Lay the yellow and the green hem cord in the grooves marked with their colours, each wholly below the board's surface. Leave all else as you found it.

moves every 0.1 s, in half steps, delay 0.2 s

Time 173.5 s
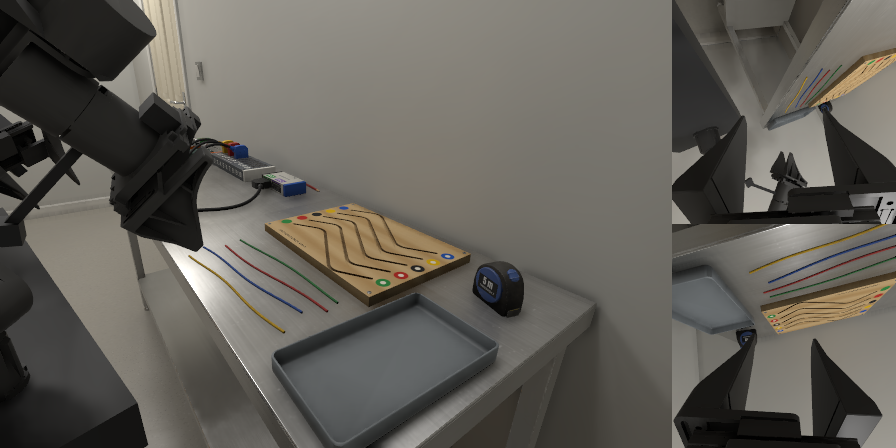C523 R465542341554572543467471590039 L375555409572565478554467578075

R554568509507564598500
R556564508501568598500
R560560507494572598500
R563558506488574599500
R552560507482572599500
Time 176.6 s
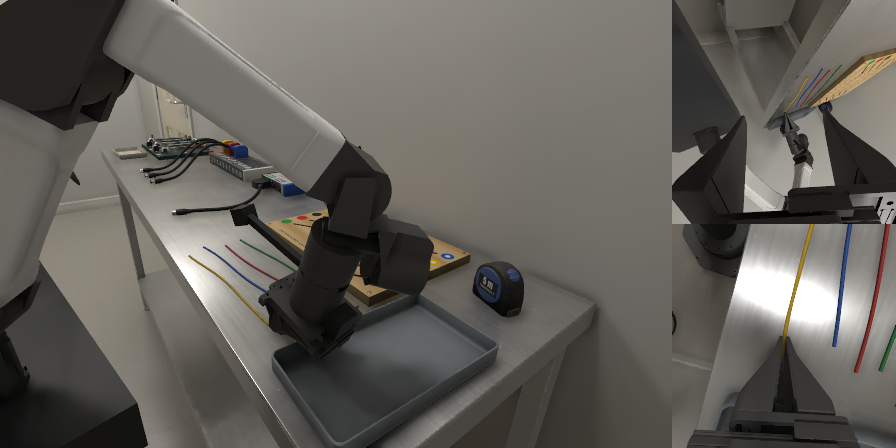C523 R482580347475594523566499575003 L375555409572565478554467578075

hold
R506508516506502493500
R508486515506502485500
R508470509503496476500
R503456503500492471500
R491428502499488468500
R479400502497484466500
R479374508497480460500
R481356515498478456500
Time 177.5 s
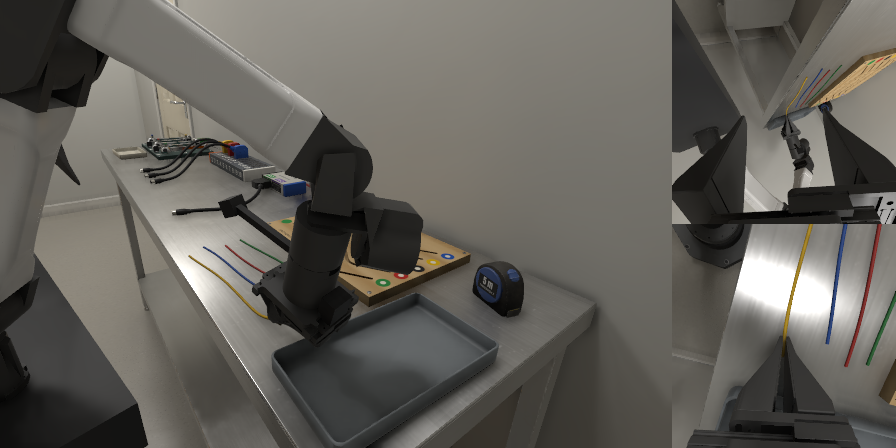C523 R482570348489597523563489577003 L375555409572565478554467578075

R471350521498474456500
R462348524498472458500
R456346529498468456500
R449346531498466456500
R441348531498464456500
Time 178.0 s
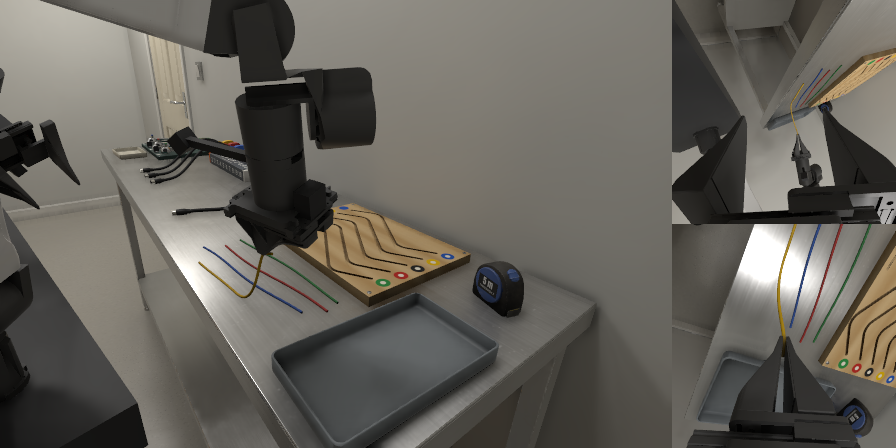C523 R478544354513596525546471584003 L375555409572565478554467578075

R435354529498462458500
R433364530500462458500
R435376531500460458500
R437396532499460460500
R440412535498460464500
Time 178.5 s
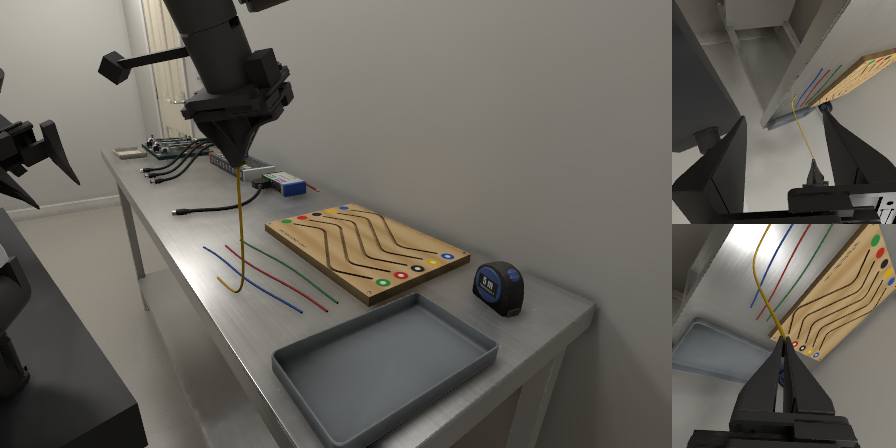C523 R470521361530589533520460590003 L375555409572565478554467578075

R446426536497460466500
R450436537499460468500
R450444535498460470500
R447450532498460472500
R453452539498460470500
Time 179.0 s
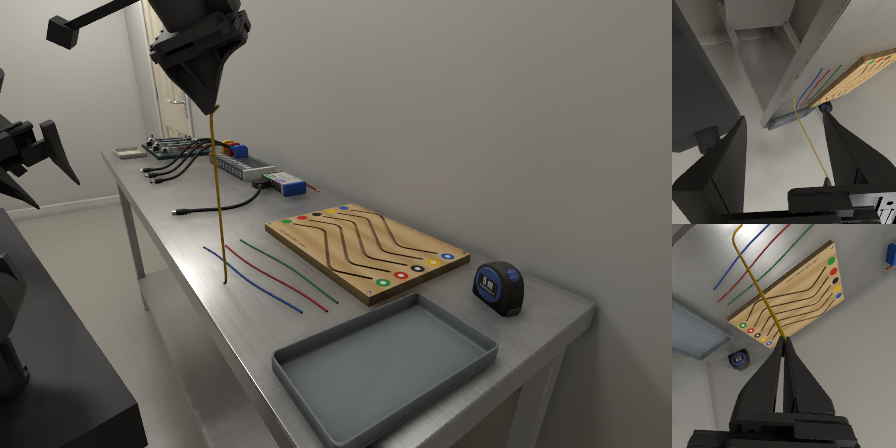C523 R460509371536582543490457590003 L375555409572565478554467578075

R462450543499460468500
R471450550501462467500
R481450557504464466500
R492452564506466466500
R505452570508470467500
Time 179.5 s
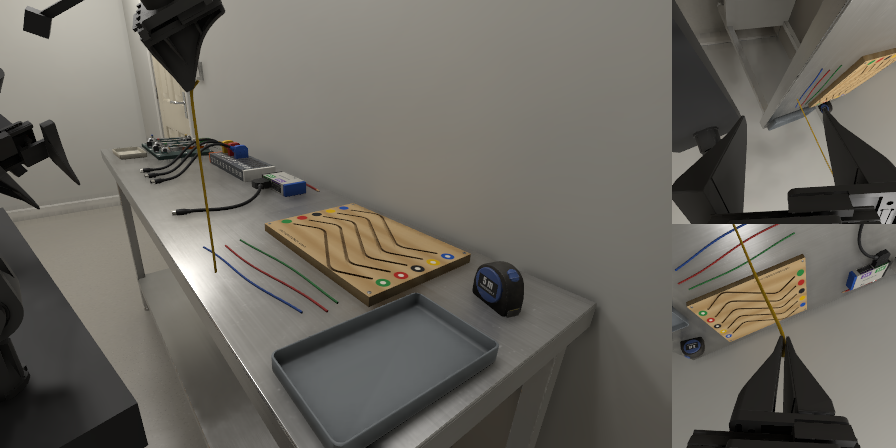C523 R451502380535577553462460583003 L375555409572565478554467578075

R523452580511474464500
R538452586515478463500
R553464590515484463500
R568476597515488463500
R587482602517494461500
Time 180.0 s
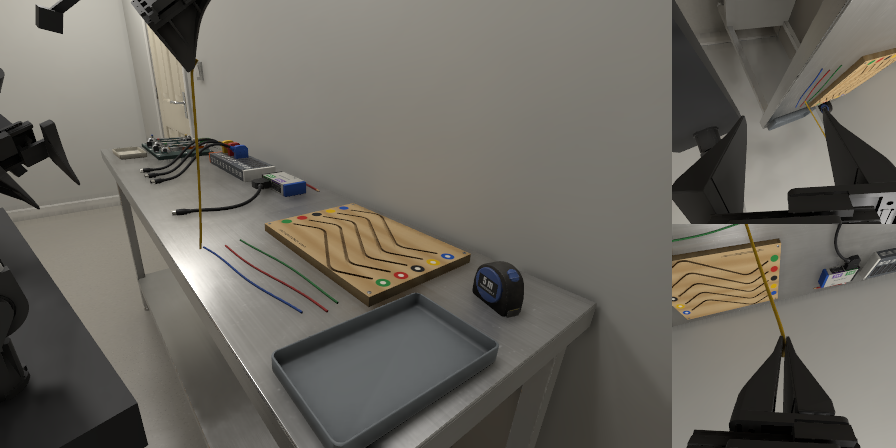C523 R452496393537568563442463573003 L375555409572565478554467578075

R604482609521498458500
R616482611523500457500
R623484613525502457500
R625478614525504457500
R627470616527504458500
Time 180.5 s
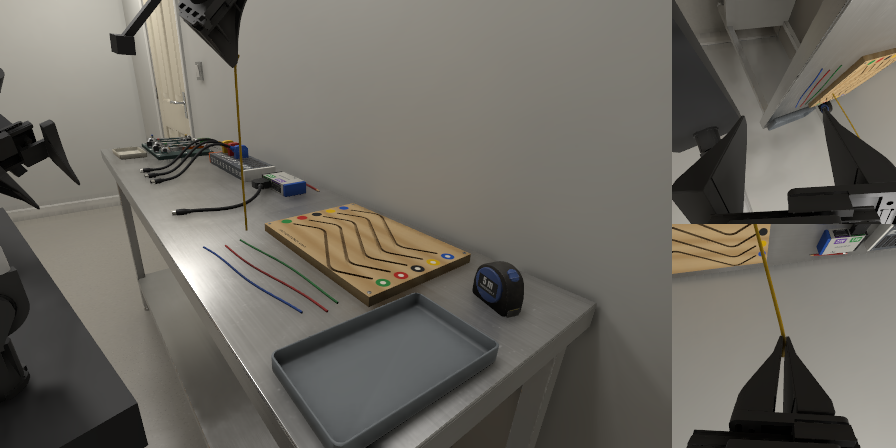C523 R467494410547553571434467568003 L375555409572565478554467578075

R627468616527506458500
R630466613527506458500
R629460608527508458500
R627460601526508460500
R619462593523508463500
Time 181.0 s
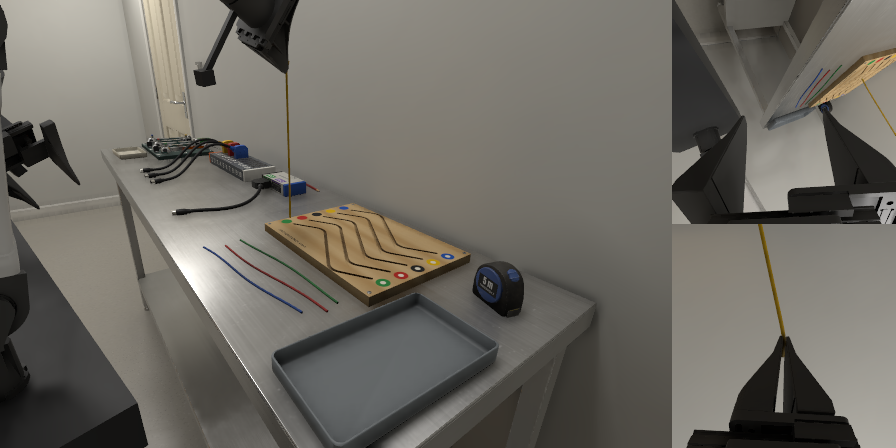C523 R484496428554539575430471565003 L375555409572565478554467578075

R610468582522508467500
R598472570519508470500
R587476559516508473500
R576476547514508475500
R565480535512508479500
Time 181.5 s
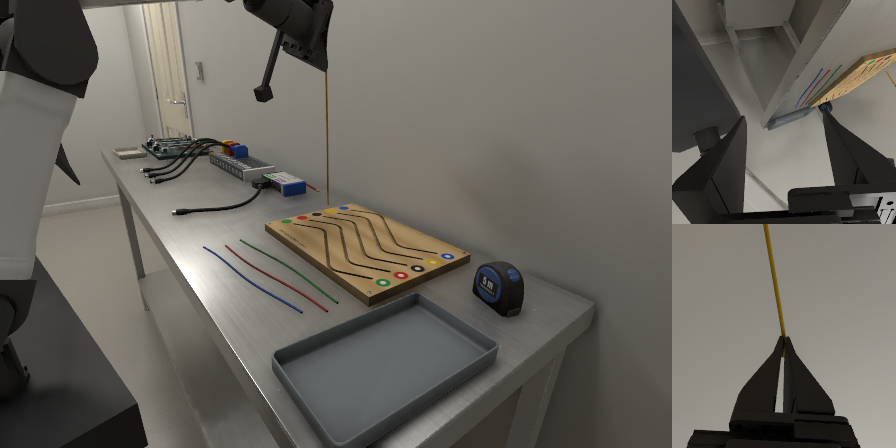C523 R500495444560523577427475564003 L375555409572565478554467578075

R551492519506508485500
R538504507500508492500
R531506501497506495500
R528504498
hold
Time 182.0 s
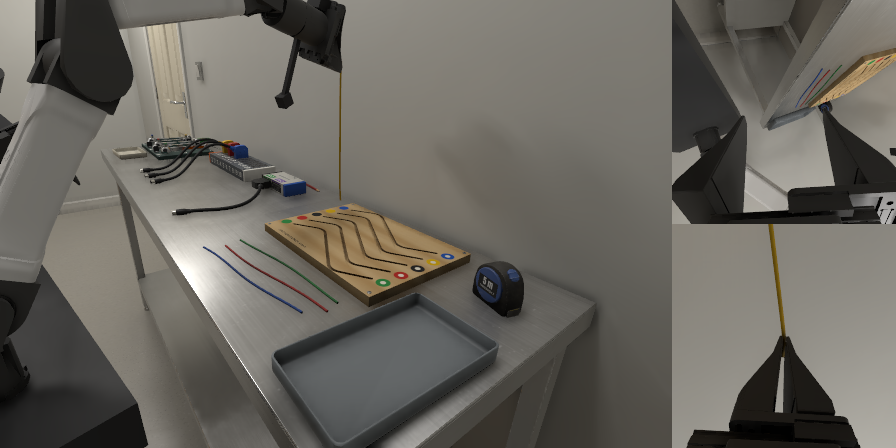C523 R504494448561518577427477564003 L375555409572565478554467578075

R524508497497506497500
hold
hold
hold
hold
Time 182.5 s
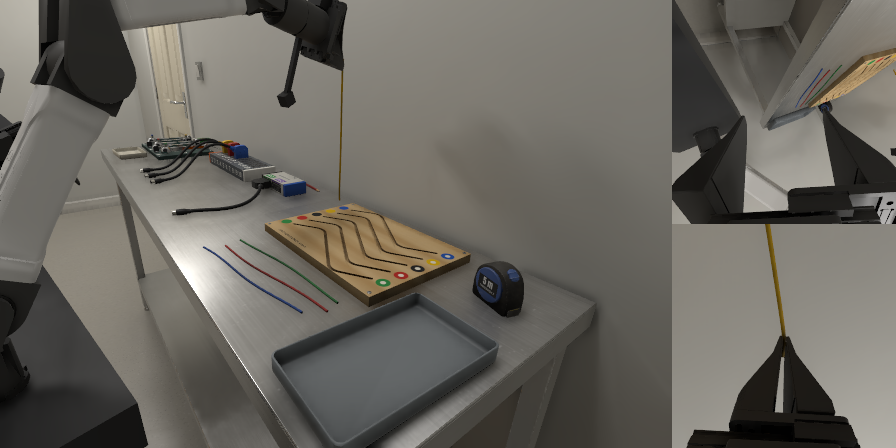C523 R505494447561518577427477564003 L375555409572565478554467578075

hold
hold
hold
hold
hold
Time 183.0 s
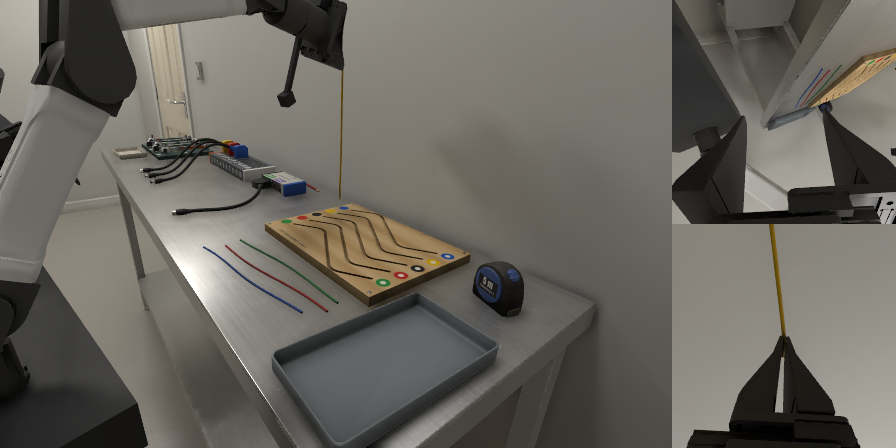C523 R505494447561518577427477564003 L375555409572565478554467578075

hold
hold
hold
hold
hold
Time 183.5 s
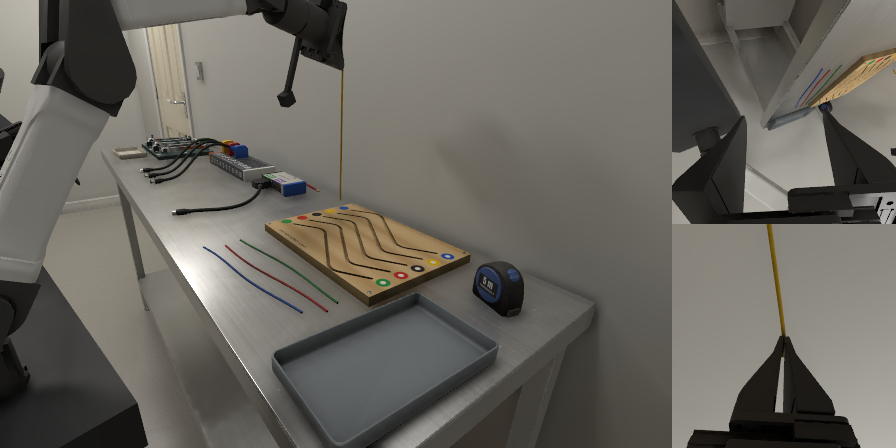C523 R505494447561518577427477564003 L375555409572565478554467578075

hold
hold
hold
hold
hold
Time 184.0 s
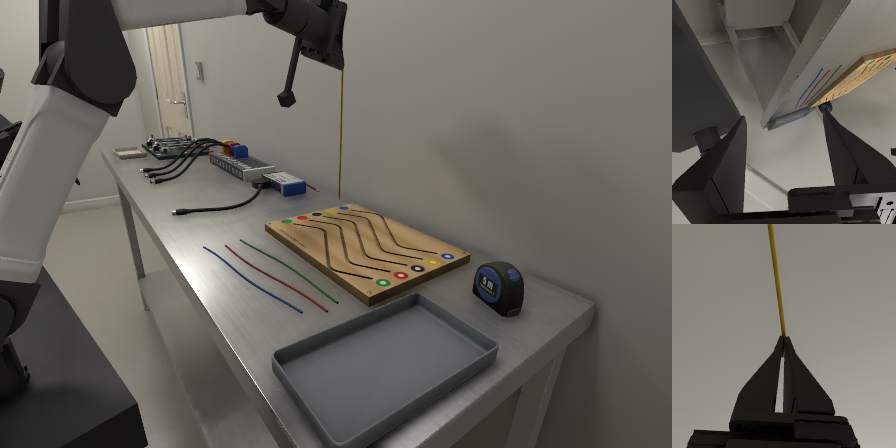C523 R505494447561518577427477564003 L375555409572565478554467578075

hold
hold
hold
hold
hold
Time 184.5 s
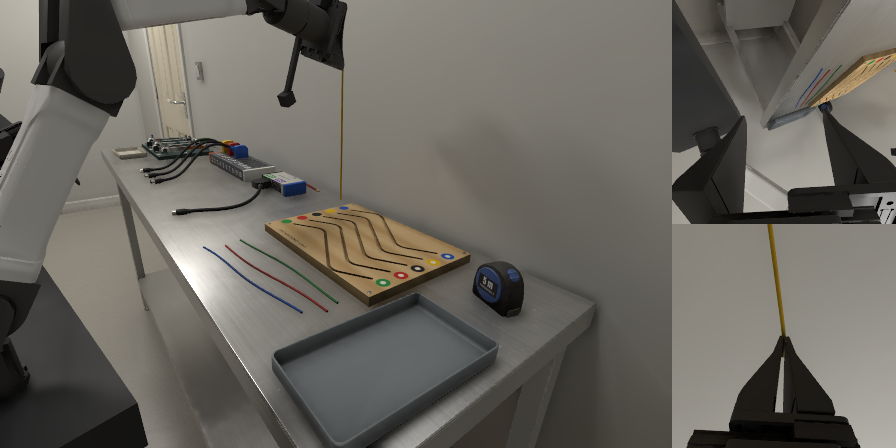C523 R505494447561518577427477564003 L375555409572565478554467578075

hold
hold
hold
hold
hold
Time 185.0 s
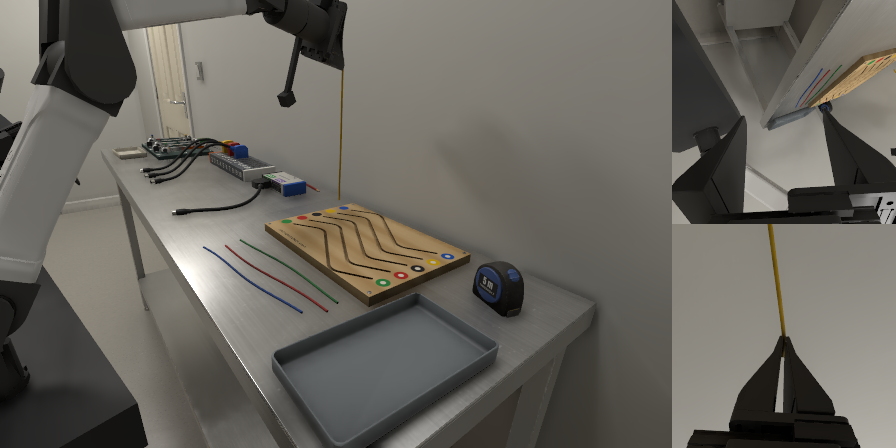C523 R505494447561518577427477564003 L375555409572565478554467578075

R519520499
R518528503494504498500
R515530504
R513532504
R513538506494504500500
R512546508494502500500
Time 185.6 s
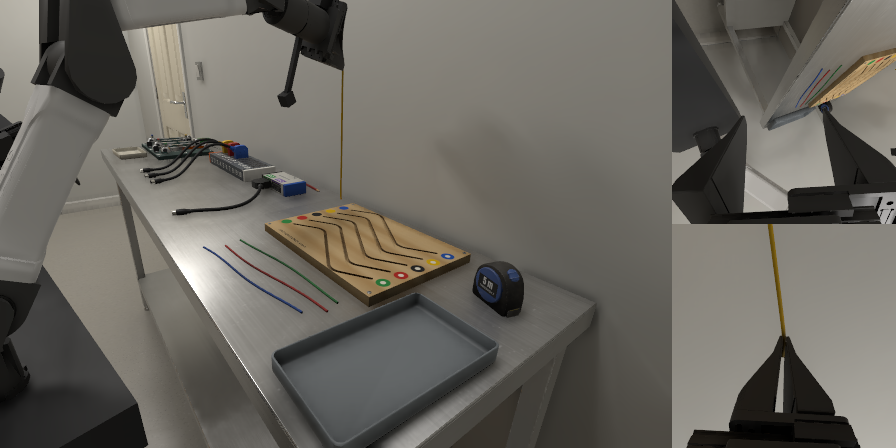C523 R505494447561518577427477564003 L375555409572565478554467578075

R514548510493502502500
R513550512493502502500
R511544514494502500500
R511546514494502500500
hold
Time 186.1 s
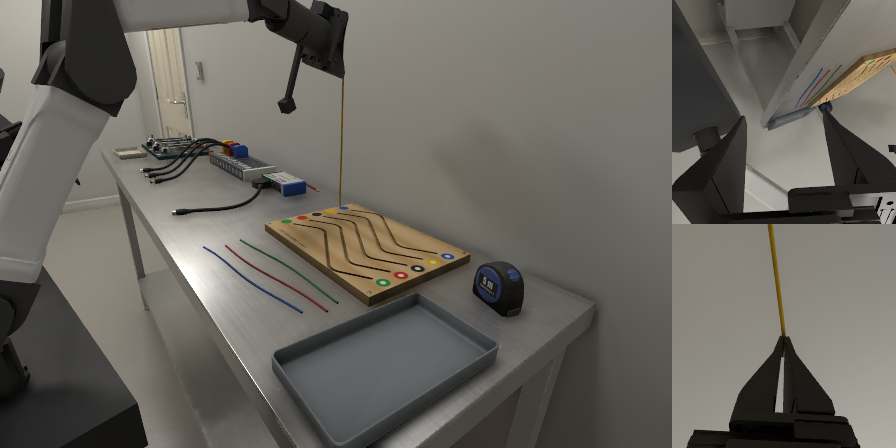C523 R505497448561520577427477564003 L375555409572565478554467578075

hold
hold
hold
hold
hold
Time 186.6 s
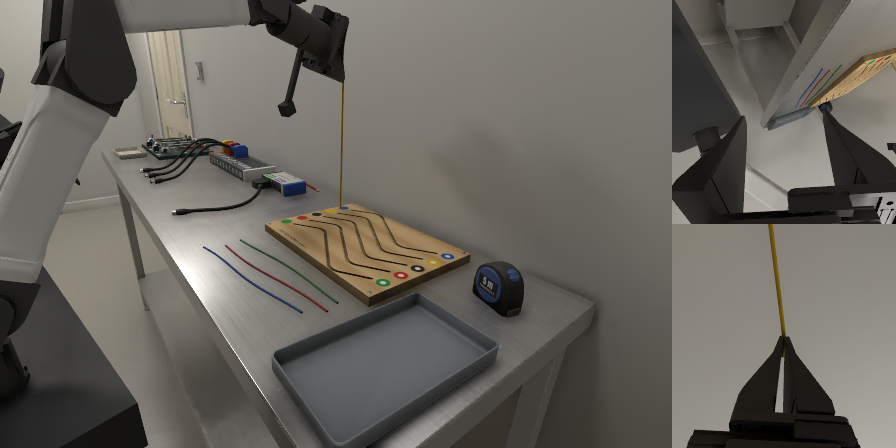C523 R505499448561522577427477564003 L375555409572565478554467578075

R512532510
hold
hold
hold
R512528510496502499500
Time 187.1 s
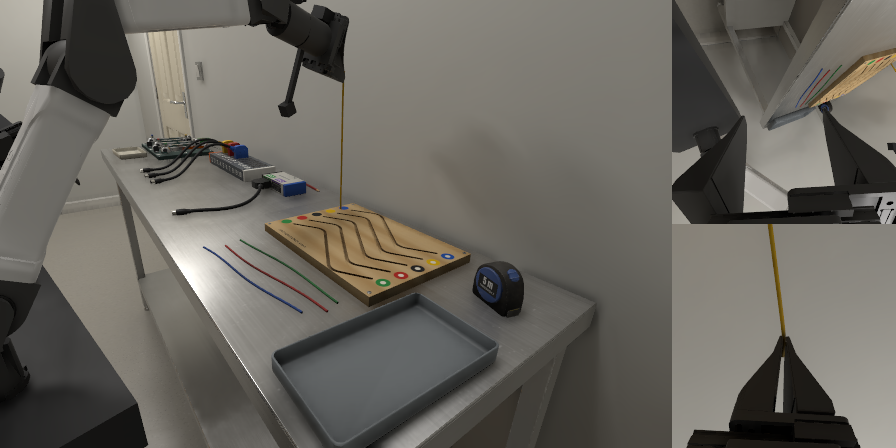C523 R505500448561522577427477564003 L375555409572565478554467578075

hold
hold
hold
hold
hold
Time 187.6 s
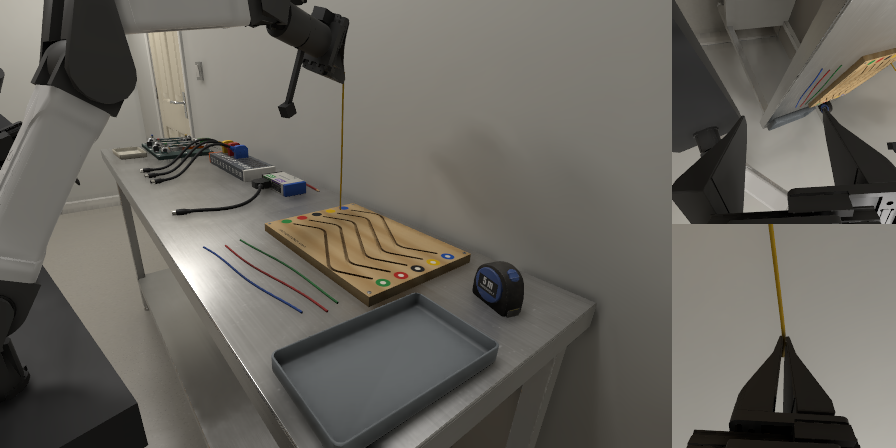C523 R505500448561522577427477564003 L375555409572565478554467578075

hold
hold
hold
hold
hold
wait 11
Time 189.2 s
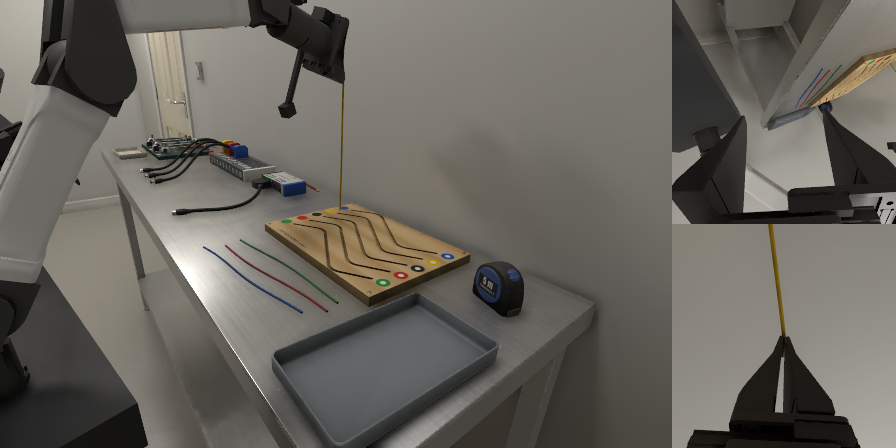C523 R505500448561522577427477564003 L375555409572565478554467578075

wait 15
R516548503491504504500
R522564496486506506500
R530562490
R535556487486508506500
R542554483
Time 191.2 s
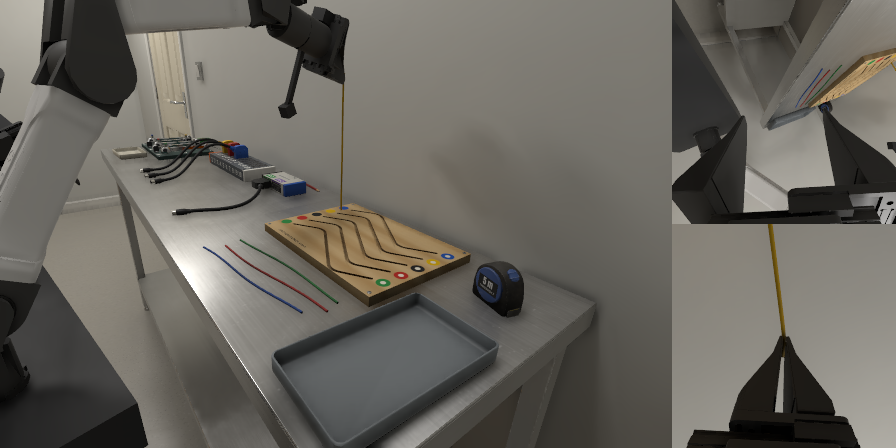C523 R505501448561522576427478565003 L375555409572565478554467578075

R548550479488510507500
R550544477488510505500
R547538480491510504500
R546542486493510502500
R544550492496508501500
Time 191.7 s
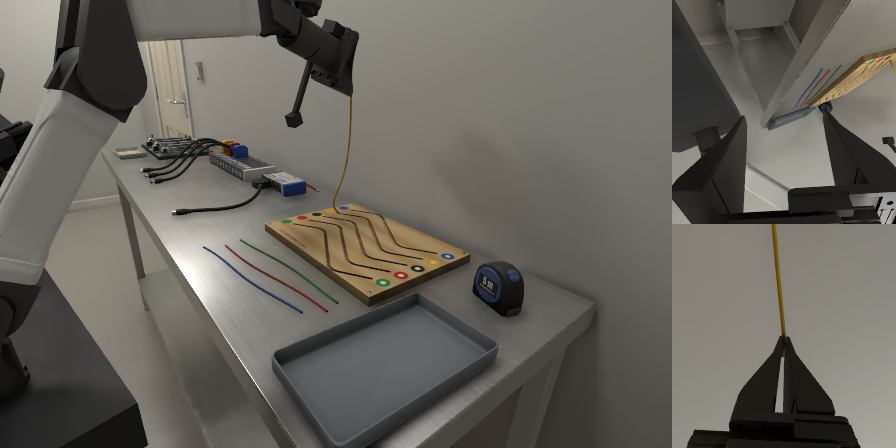C523 R511507446563527573430478568003 L375555409572565478554467578075

R543552494496508499500
R543552494496508499500
R539552495
R535546495
hold
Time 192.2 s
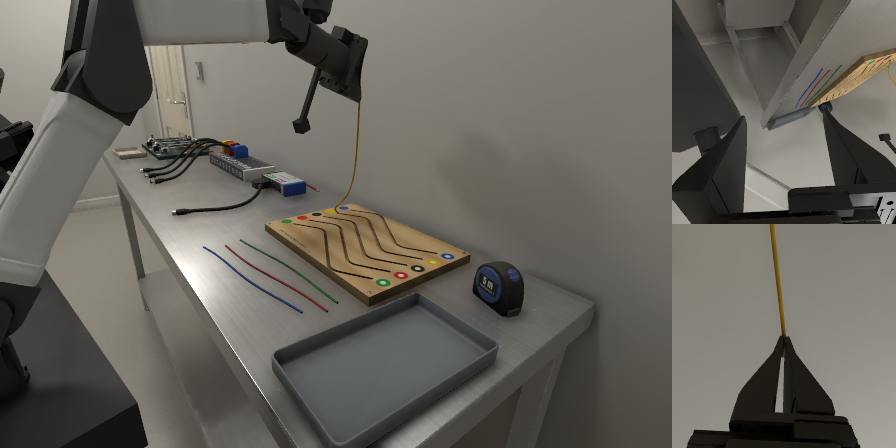C523 R515510444564528571432478570003 L375555409572565478554467578075

hold
hold
hold
hold
hold
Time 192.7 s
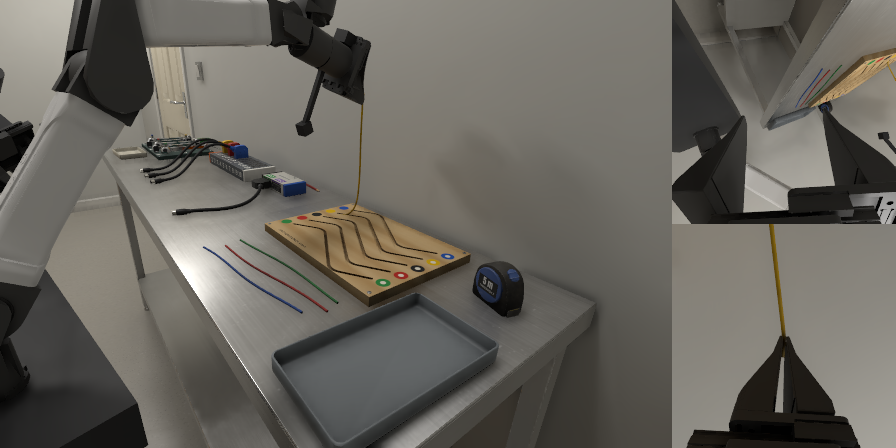C523 R515510444565527571432478570003 L375555409572565478554467578075

hold
hold
hold
hold
hold
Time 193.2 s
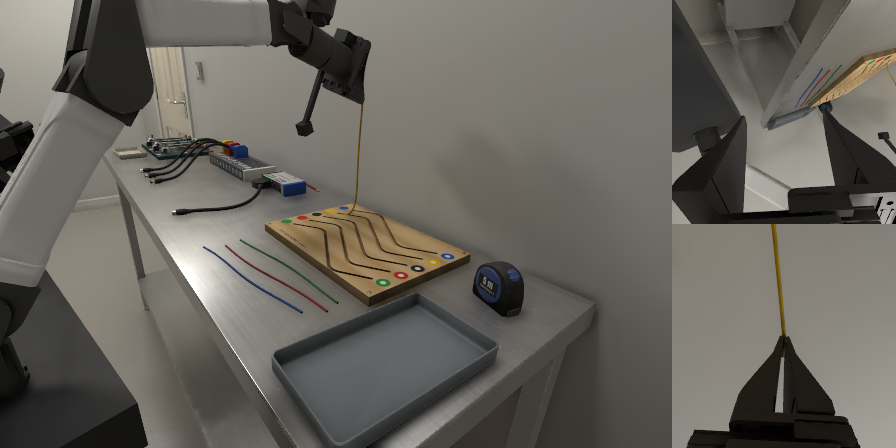C523 R515510444565527571432478570003 L375555409572565478554467578075

hold
hold
hold
hold
hold
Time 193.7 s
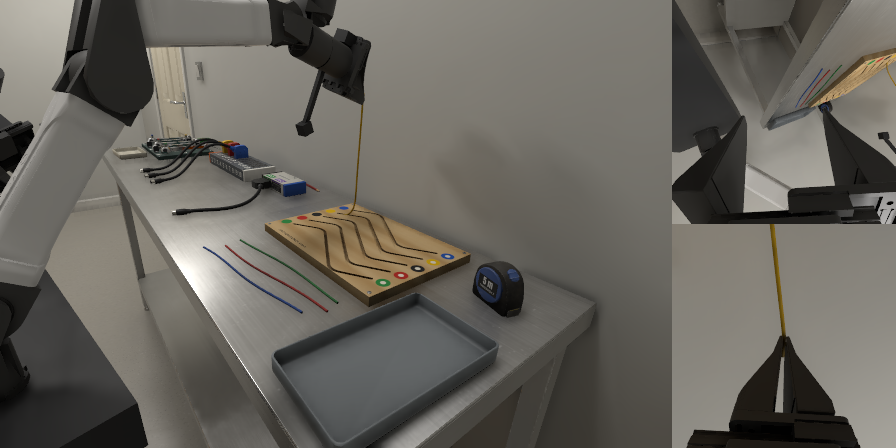C523 R516510444565527571432478570003 L375555409572565478554467578075

hold
hold
hold
R525532499498506501500
R530528496499508504500
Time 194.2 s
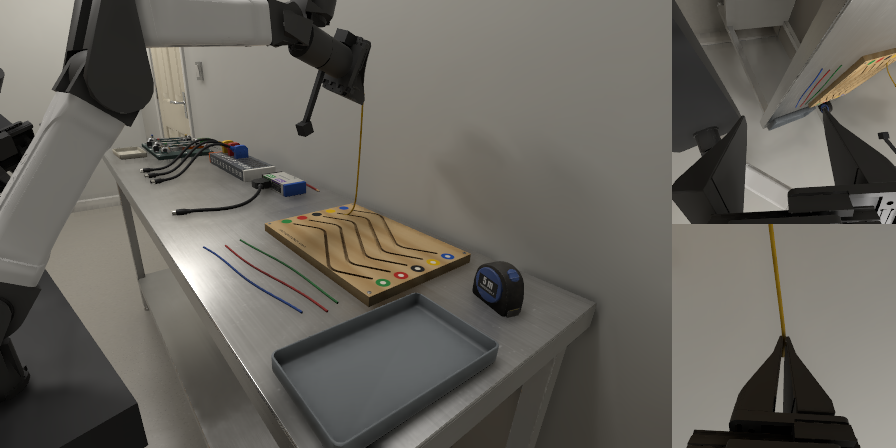C523 R516510444565527571432478570003 L375555409572565478554467578075

R534536491496510507500
R540544485495512511500
R542546479494512513500
R539542474494512513500
R529518465497512510500
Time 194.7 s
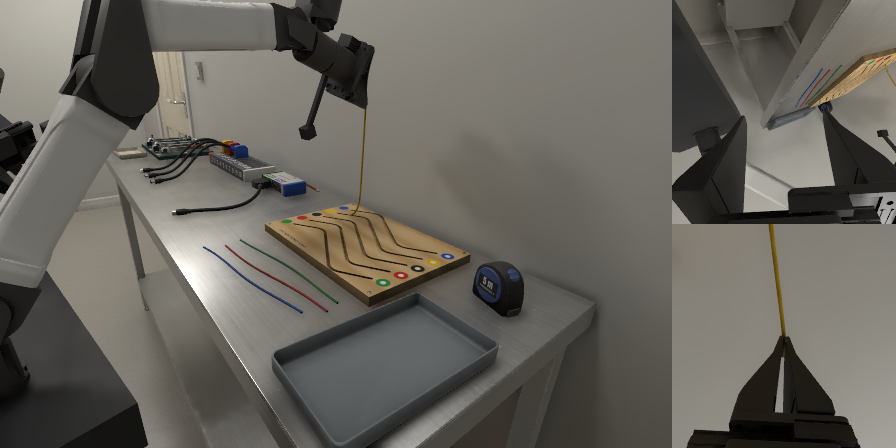C523 R519513443566530569434477572003 L375555409572565478554467578075

R519494458500512506500
R512486458503510503500
R506488458506510502500
R500492456506510502500
R497480460509510498500
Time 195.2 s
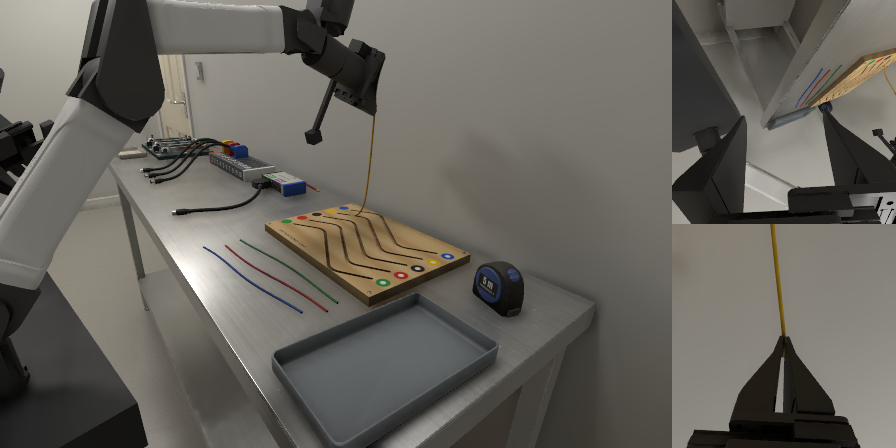C523 R521517439567534566438477575003 L375555409572565478554467578075

R496464463510508495500
R494454465512508495500
R494454465510508495500
R492460464509508496500
R492470462507508498500
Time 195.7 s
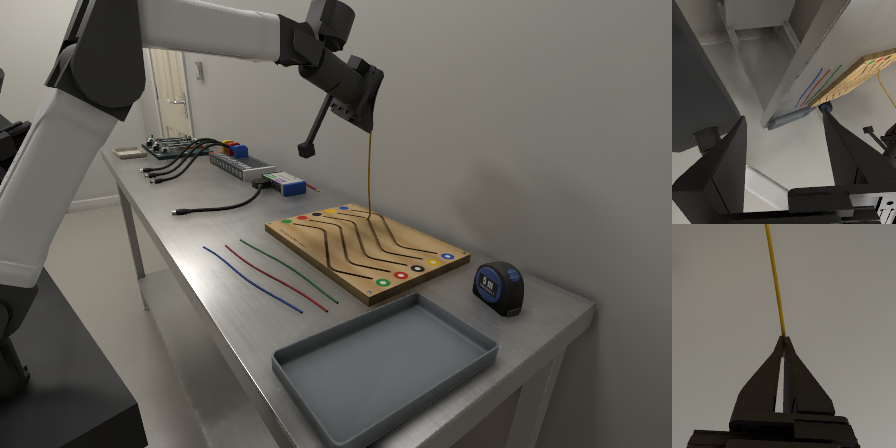C523 R519522434566538564440476576003 L375555409572565478554467578075

R490482462506508502500
R492500456500508506500
R497516451497510512500
R515534456494510515500
R530550461491512518500
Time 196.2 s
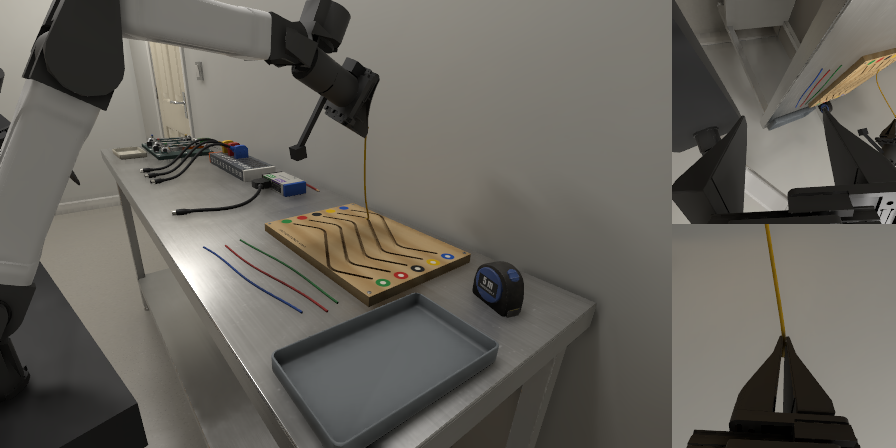C523 R517526429566542562443475578003 L375555409572565478554467578075

R534558462490512520500
R533568464489512522500
R524586461486512525500
R510602453485510529500
R502598451485510529500
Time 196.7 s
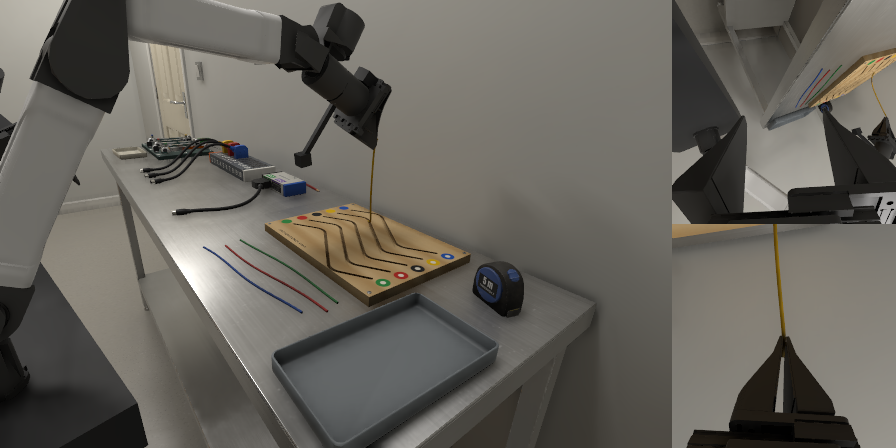C523 R522532423566549557449475582003 L375555409572565478554467578075

R498590449488510528500
R494590450488510528500
R491582452490510526500
R494542455497508516500
R501502461507508506500
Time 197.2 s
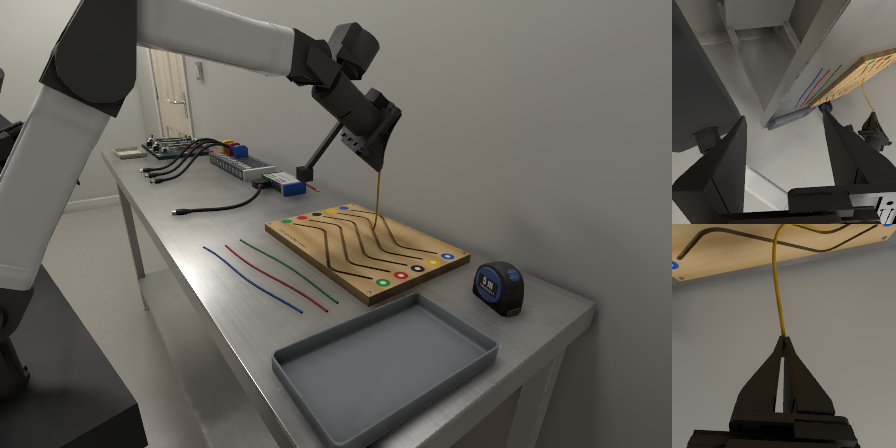C523 R523541416564558550456475586003 L375555409572565478554467578075

R502484465510506501500
R501470475512506495500
R502456486
R503448497515502490500
hold
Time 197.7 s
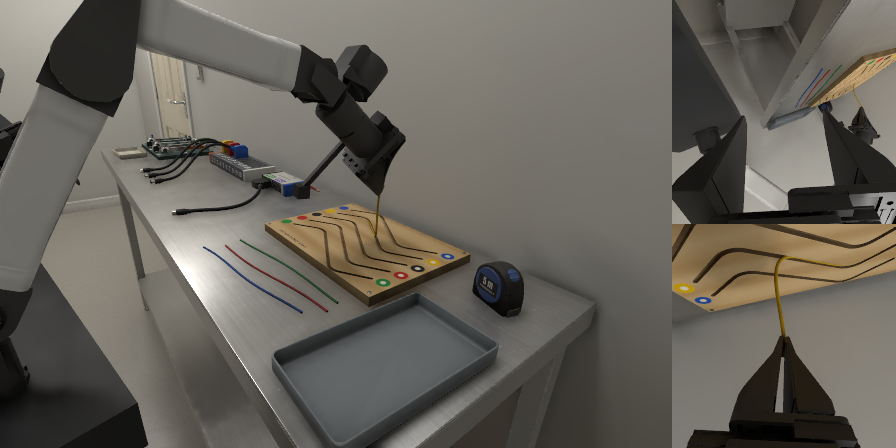C523 R523547409563562546461475588003 L375555409572565478554467578075

hold
hold
R502468494510502495500
R505474489510504495500
R508482481511508497500
R512490474513510498500
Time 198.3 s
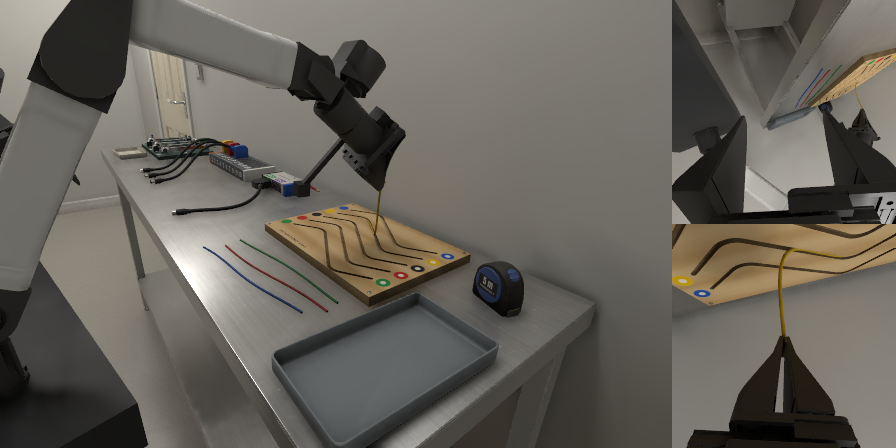C523 R523546410564561547461474588003 L375555409572565478554467578075

R515494469515514498500
R516494465516516496500
R514492467518516497500
R513488468518516495500
R514482473516516494500
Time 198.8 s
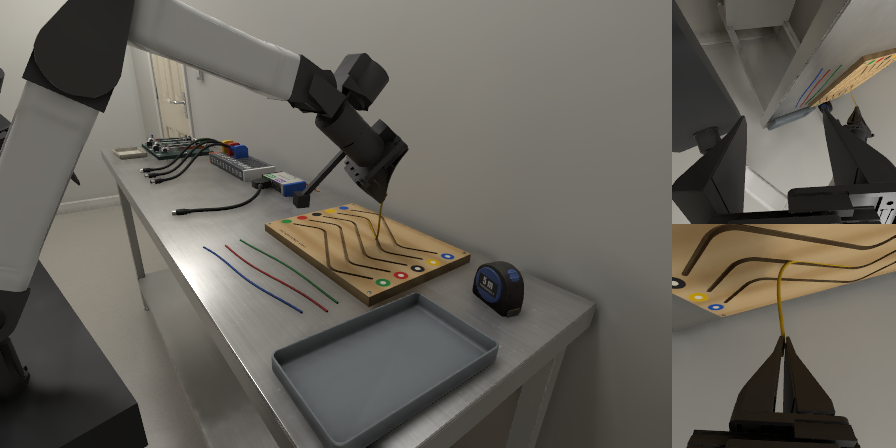C523 R525553404565563543468471590003 L375555409572565478554467578075

R516480475517514492500
R516480475517514492500
R514482473515514492500
R515492471514514494500
R518502474514514496500
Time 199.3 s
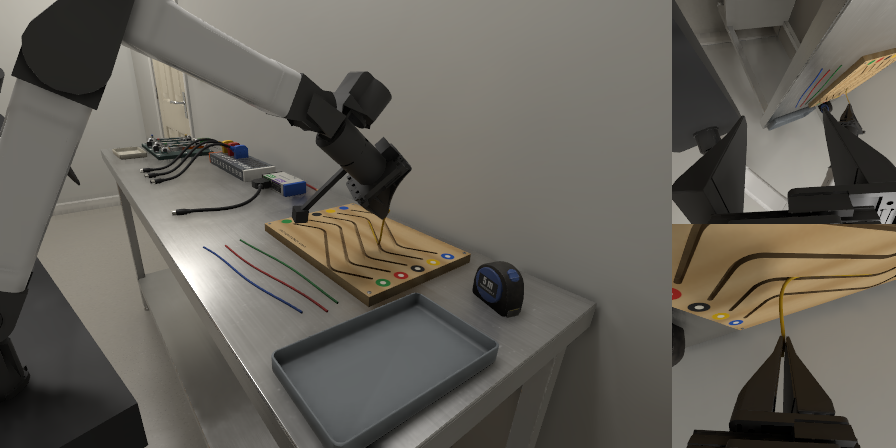C523 R525557400566562541474468591003 L375555409572565478554467578075

R519522476510514501500
R523538480510514503500
R532528489510514501500
R540522497511512499500
R542528500510512501500
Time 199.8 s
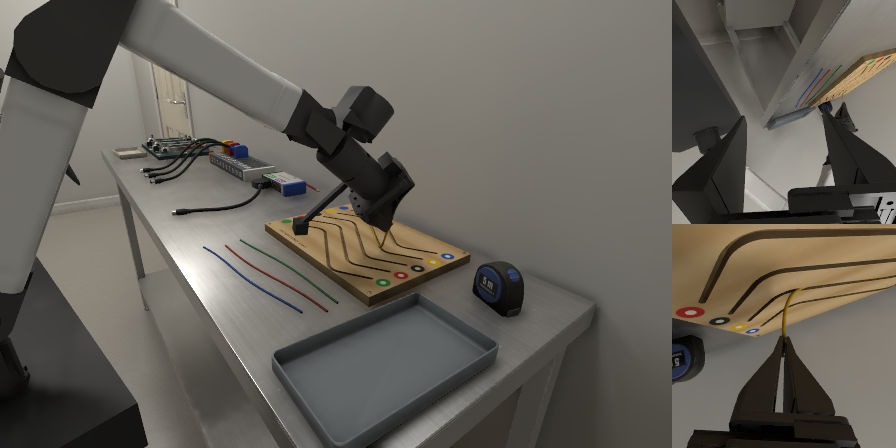C523 R527561396568561539480464591003 L375555409572565478554467578075

R542532500
R544524500508510500500
R546514501509510496500
R545510503
R543512504
